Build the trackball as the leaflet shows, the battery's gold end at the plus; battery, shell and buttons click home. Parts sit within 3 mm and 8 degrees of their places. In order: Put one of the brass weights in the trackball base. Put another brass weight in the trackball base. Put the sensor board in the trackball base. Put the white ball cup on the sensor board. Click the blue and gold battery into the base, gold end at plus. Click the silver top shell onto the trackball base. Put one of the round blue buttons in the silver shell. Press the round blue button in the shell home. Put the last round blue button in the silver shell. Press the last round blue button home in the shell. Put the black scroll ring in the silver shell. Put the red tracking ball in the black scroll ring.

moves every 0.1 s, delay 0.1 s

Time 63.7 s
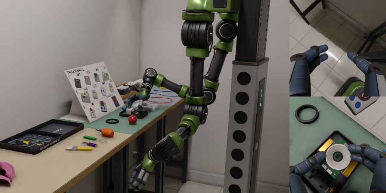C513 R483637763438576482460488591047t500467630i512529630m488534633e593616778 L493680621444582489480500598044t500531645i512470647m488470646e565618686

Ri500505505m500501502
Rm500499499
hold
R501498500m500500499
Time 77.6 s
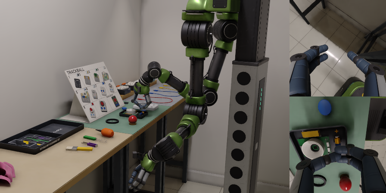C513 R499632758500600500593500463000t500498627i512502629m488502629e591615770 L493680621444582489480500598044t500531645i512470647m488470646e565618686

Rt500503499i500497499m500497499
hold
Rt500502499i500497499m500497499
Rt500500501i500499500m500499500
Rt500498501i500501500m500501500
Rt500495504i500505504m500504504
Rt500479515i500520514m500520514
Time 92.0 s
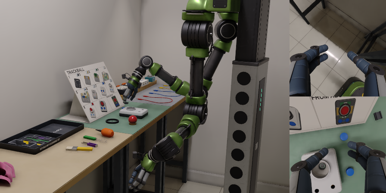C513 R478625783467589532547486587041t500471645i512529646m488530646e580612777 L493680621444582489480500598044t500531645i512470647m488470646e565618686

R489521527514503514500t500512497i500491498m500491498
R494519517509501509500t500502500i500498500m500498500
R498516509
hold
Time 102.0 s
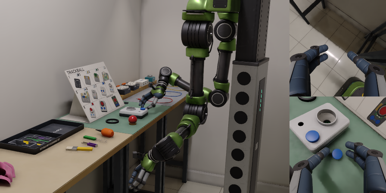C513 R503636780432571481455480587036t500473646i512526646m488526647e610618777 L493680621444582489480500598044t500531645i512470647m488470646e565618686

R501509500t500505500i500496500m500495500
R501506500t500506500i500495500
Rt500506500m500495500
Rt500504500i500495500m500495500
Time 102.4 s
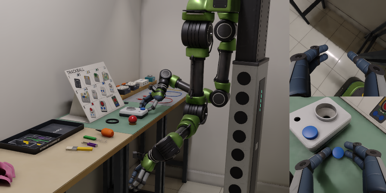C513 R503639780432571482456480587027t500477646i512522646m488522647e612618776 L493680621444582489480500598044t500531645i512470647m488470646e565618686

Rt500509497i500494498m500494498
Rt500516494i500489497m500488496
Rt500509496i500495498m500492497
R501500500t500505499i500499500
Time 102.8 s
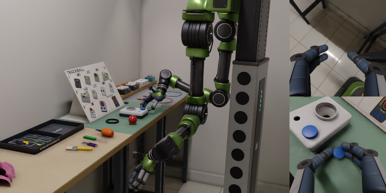C513 R503639780432571482456480587017t500484644i512514644m488521647e612618776 L493680621444582489480500598044t500531645i512470647m488470646e565618686

Rt500502500i500502501m500492498
Rt500502500i500503501m500491498
Rt500502499m500492498
R501496500t500502500i500502501m500494499
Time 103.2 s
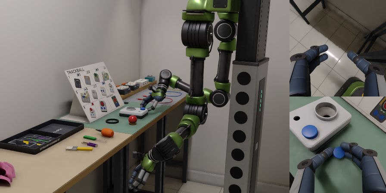C513 R503639780432571482456480587018t500482645i512515645m488521647e612618776 L493680621444582489480500598044t500531645i512470647m488470646e565618686

R501489499t500501500i500502501
R502476496
R505462490m500496499
R507452480i500501500
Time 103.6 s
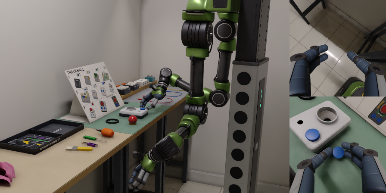C513 R504635779432571482456480587020t500481646i512517646m488520647e611618776 L493680621444582489480500598044t500531645i512470647m488470646e565618686

R509450467
R506457455
R498469446
R488487446
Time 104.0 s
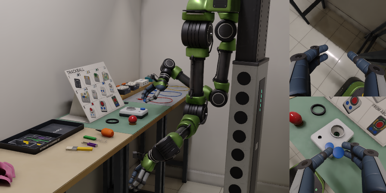C513 R506621769432571482456480587021t500481646i512518646m488520647e610618776 L493680621444582489480500598044t500531645i512470647m488470646e565618686

R478507453
R477521465
R481526478
R489524489
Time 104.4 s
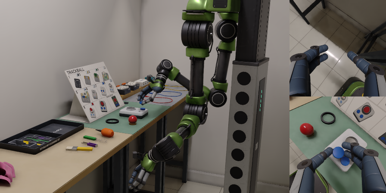C513 R500622754432571482456480587021t500481646i512518646m488520647e607618776 L493680621444582489480500598044t500531645i512470647m488470646e565618686

R495519495
R499513499
R500507500
hold
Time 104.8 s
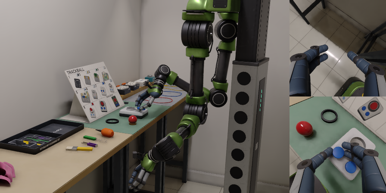C513 R497628752432571482456480587021t500481646i512518646m488520647e607618776 L493680621444582489480500598044t500531645i512470647m488470646e565618686

hold
hold
R501501499
R501503499
R501505499
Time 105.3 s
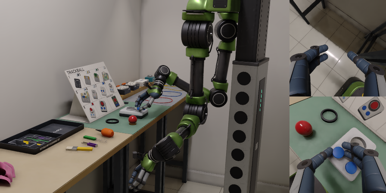C513 R497629752432571482456480587021t500481646i512518646m488520647e608618776 L493680621444582489480500598044t500531645i512470647m488470646e565618686

R502505500
hold
R501502500
Rt500501500m500499500
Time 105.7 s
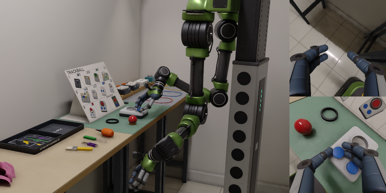C513 R497631752432571482456480587021t500481646i512518646m488520647e608618776 L493680621444582489480500598044t500531645i512470647m488470646e565618686

Rt500499500i500501500m500501500
Rt500497500i500503500m500502500
Rt500496500i500504500m500503500
Rt500496500i500503500
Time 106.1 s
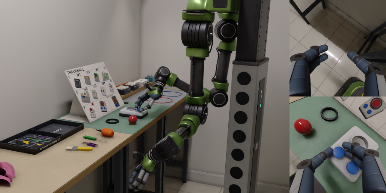C513 R497631752432571482456480587023t500480645i512519646m488523647e608618776 L493680621444582489480500598044t500531645i512470647m488470646e565618686

Rt500496501
Rt500496501
Rt500495501
hold
Rt500495501
Rt500495501
hold
Rt500495501
hold
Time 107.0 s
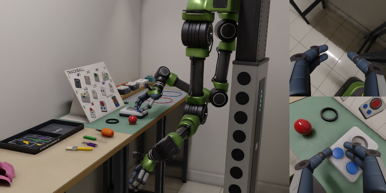C513 R497630752432571482456480587029t500476645i512521646m488524647e608618776 L493680621444582489480500598044t500531645i512470647m488470646e565618686

R501500500
R501496500
R501491501502500501500
R499486507506500502500
R497485514510500503500t500501499i500501500m500499499
R497490517511500503500t500503499
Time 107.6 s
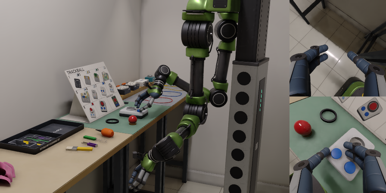C513 R497628753431570484456476587033t500473646i512521646m488524647e608618776 L493680621444582489480500598044t500531645i512470647m488470646e565618686

R497497515509500503500
R498503510506500502500
R499506505
R501508502
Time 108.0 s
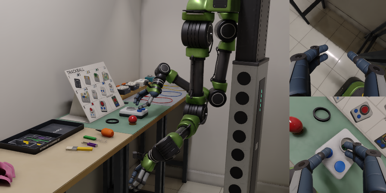C513 R495627758429569491457467584030t500475645i512522646m488523646e606618776 L493680621444582489480500598044t500531645i512470647m488470646e565618686

R501510501
R502512501
R501513501t500499501i500501501
R501513502
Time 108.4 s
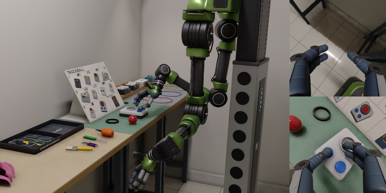C513 R496628757428568490457467584027t500478644i512522646m488523646e607618776 L493680621444582489480500598044t500531645i512470647m488470646e565617686

Rt500496502
hold
Rt500493503
hold
Rt500492503
R500510504t500491503
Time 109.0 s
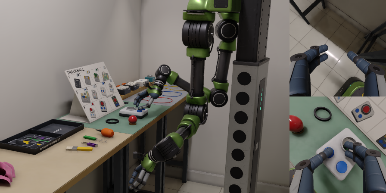C513 R496628757428568489457467584026t500480644i512523647m488523646e608618776 L493680620444582489480500598044t500531645i512470647m488470646e565618686

R500504504t500490503
R499497503502501498500t500485503i500503499m500504500
R494492499501504495500t500475502i500512499m500512500
R487488491499508491500t500472501i500513500m500513500
R476488481496515484500t500474499
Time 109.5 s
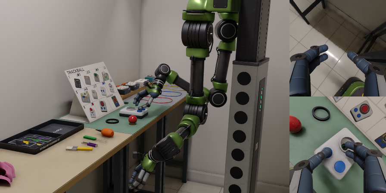C513 R495627758429570491458468585038t500472646i512527646m488527647e606618776 L493680621444582489480500598044t500531645i512470647m488470646e565618686

R466490472494522478500t500487499i500505500
R459493466492526474500t500506500
R455496464491529472500t500512500
R454500463490530471500t500511500
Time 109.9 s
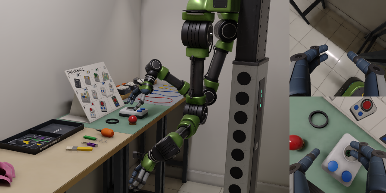C513 R484625749448585501473482595066t500453646i512537647m488536646e582613772 L493680621444582489480500598044t500531645i512470647m488470646e565618686

R454503463490530471500
R456507464490529471500
R458511467491528473500
R466514473492523478500
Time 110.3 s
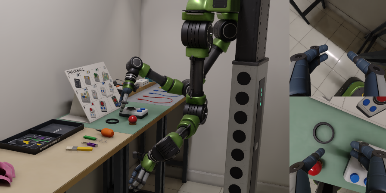C513 R472626739475597505498495600058t500461646i512537646m488537646e564604767 L493680621444582489480500598044t500531645i512470647m488470646e565618686

R475515481494518484500
R485515489496511490500
R492512494497506495500
R497508497498503498500
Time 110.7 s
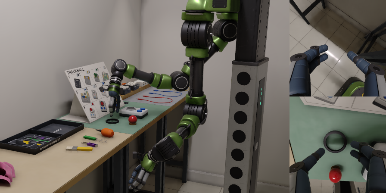C513 R462631731498600501520499598058t500461646i512537646m488537646e551593763 L493680621444582489480500598044t500531645i512470647m488470646e565618686

hold
hold
hold
R501500501
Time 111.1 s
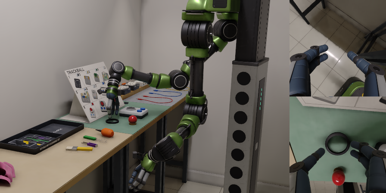C513 R461634730500600500523500597058t500461646i512537646m488537646e549592763 L493680621444582489480500598044t500531645i512470647m488470646e565618686

hold
R501501501
R502506501
R502512501
R502515501
R502514500t500504500i500496500m500496500
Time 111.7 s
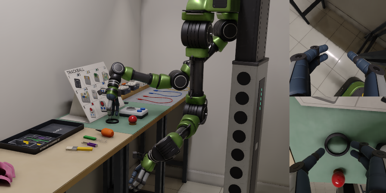C513 R462636730500600500523500597058t500461646i512537646m488537646e550592764 L493680621444582489480500598044t500531645i512470647m488470646e565618686

R502509500t500505500i500495500m500495500
R502505500t500505500i500495500m500495500
Rt500505500i500495500m500495500
Rt500505500i500495500m500495500
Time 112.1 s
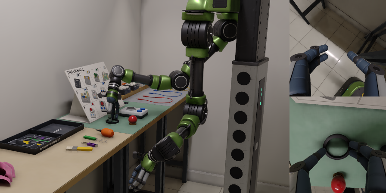C513 R462639730499600500522501597051t500465646i512533647m488533647e550593764 L493680621444582489480500598044t500531645i512470647m488470646e565618686

Rt500505500i500495500
Rt500505499i500496499
Rt500514497i500490498m500490498
Rt500522493i500483496m500483496
R501501501t500524492i500481495m500481495
R502494502
R504485505500501500500
R513472517500504500500
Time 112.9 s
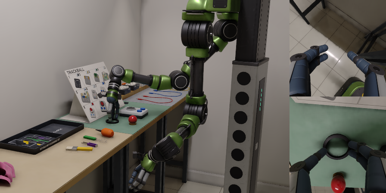C513 R462638730500600500522500597048t500466645i512532647m488532647e550593764 L493680621444582489480500598044t500531645i512470647m488470646e565618686

R523464530500507500500
R534465545500510500500
R540472553500512499500
R544480559500513499500
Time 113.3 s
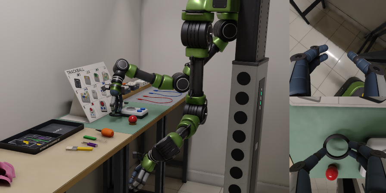C513 R468628740499600500530500595048t500466645i512532647m488532647e557599769 L493680621444582489480500598044t500531645i512470647m488470646e565618686

R543487559500513499500
R539494552501511500500
R532499542501509500500
R522504529501507499500
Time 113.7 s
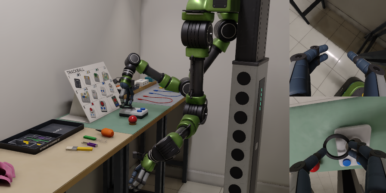C513 R481624758499600500543500590048t500466645i512532647m488532647e568606776 L493680621444582489480500598044t500531645i512470647m488470646e565618686

R514506518
hold
R504503504
hold
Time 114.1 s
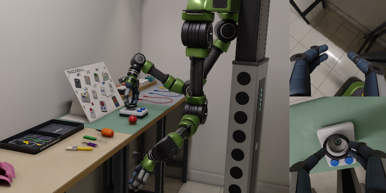C513 R485626764500600500547500588048t500466645i512532647m488532647e571608777 L493680621444582489480500598044t500531645i512470647m488470646e565618686

hold
hold
R501503500
R500508500
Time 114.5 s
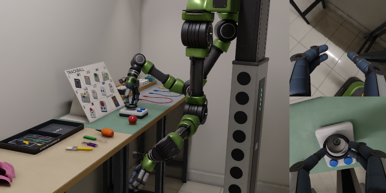C513 R485626765500600501547499588048t500466645i512532647m488532647e571608777 L493680621444582489480500598044t500531645i512470647m488470646e565618686

R500510500
R500509500t500524493i500482495m500482495
R501506500t500518496i500487497m500487497
Rt500505499i500497499m500497499
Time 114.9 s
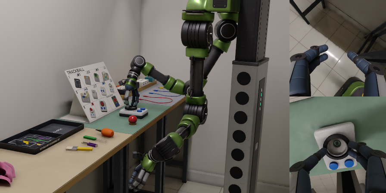C513 R485629764500600501547499588048t500467645i512532647m488532647e572608777 L493680621444582489480500598044t500531645i512470647m488470646e565618686

Rt500497500i500503500m500503500
Rt500495500i500504500m500504500
Ri500505500m500505500
Ri500503500m500503500
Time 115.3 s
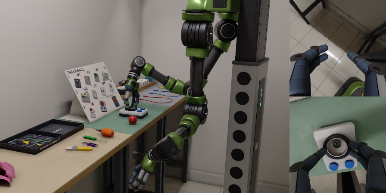C513 R485630764500600501547499588055t500463645i512536647m488536647e572608777 L493680621444582489480500598044t500531645i512470647m488470646e565618686

Rt500499500i500501500m500501500
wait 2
R501493500500500501500
R502487498500499502500t500503500i500497500m500497500
R503483487501496507500t500506500i500496500m500496500
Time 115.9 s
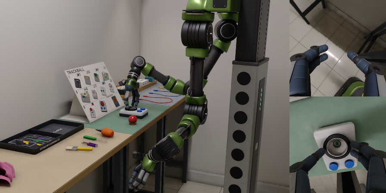C513 R485629764500600501547499588057t500462645i512537647m488537647e572608777 L493680621444582489480500598044t500531645i512470647m488470646e565618686

R506482473503491513500t500502500i500498500m500498500
R508484456505486520500t500507499i500494499m500494499
R511488444506481525500t500499500i500501500m500500499
R511492437507479529500i500501500m500501500
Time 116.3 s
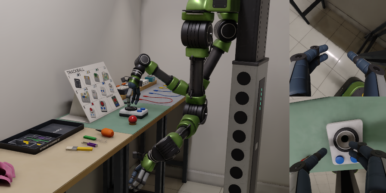C513 R486624755485599503537503593047t500468645i512532646m488532646e575610774 L493680621444582489480500598044t500531645i512470647m488470646e565618686

R512496435507478530500
R512500437507479530500
R511503442506480528500
R509505452505483523500
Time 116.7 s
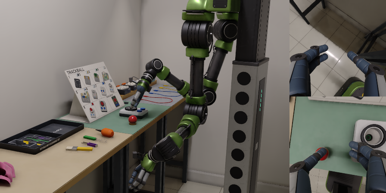C513 R489622735453588503513504599051t500465645i512534646m488534646e589615770 L493680621444582489480500598044t500531645i512470647m488470646e565618686

R507506464504487518500
R505507476502492512500
R504507486501495507500
R502505493
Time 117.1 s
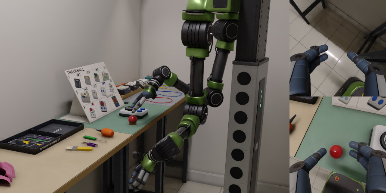C513 R491624723437578499499501600051t500465645i512534646m488534646e598617770 L493680621444582489480500598044t500531645i512470647m488470646e565618686

R502503497
hold
hold
hold
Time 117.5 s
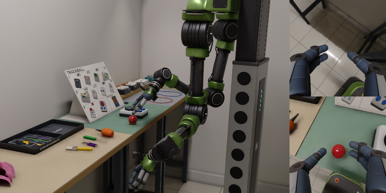C513 R491625722436577498497501600051t500465645i512534646m488534646e600617770 L493680621444582489480500598044t500531645i512470647m488470646e565618686

R501507500
R501515500
R501522500501499500500
R502524500
R502521500
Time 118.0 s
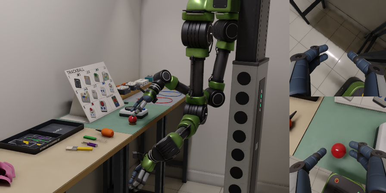C513 R491630722436577498497500600051t500465645i512534646m488534646e602617771 L493680621444582489480500598044t500531645i512470647m488470646e565618686

R502516501t500504500i500496500m500496500
R501510501t500505500i500495500m500495500
hold
R501502500t500504500i500495500m500495500
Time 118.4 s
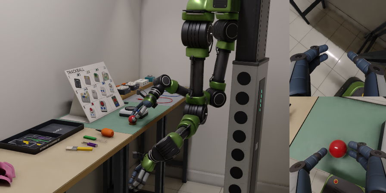C513 R491635722436577498496500600046t500468645i512531646m488531646e603617771 L493680621444582489480500598044t500531645i512470647m488470646e565618686

Rt500504500i500495500m500495500
Rt500509498i500494499m500494499
Rt500523492i500483495m500484495
Rt500534484i500473490m500474490
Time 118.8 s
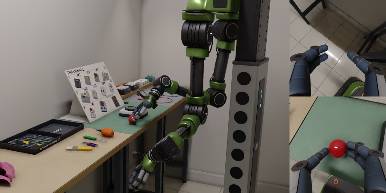C513 R491636722436577498496500600039t500471645i512528647m488527647e603617771 L493680621444582489480500598044t500531645i512470647m488470646e565618686

Rt500530487i500474491m500476491
Rt500528489
R501498501t500526490i500475492m500476492
R501492501t500525490m500477492
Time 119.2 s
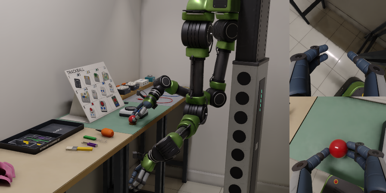C513 R491636722436577498496500600035t500475644i512527646m488527646e603617771 L493680621444582489480500598044t500531645i512470647m488470646e565618686

R500484504499501499500t500525491i500476492m500478493
R498473515498505494500t500524491
R496467529496510487500i500477492
R494466544495515480500m500479493
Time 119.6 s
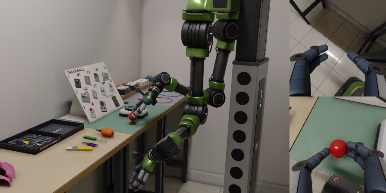C513 R491631724439579498499501600035t500474644i512527646m488526646e601617771 L493680621444582489480500598044t500531645i512470647m488470646e565618686

R492470555494519474500
R491476562493521471500
R490482565493522470500
R491488563493522471500
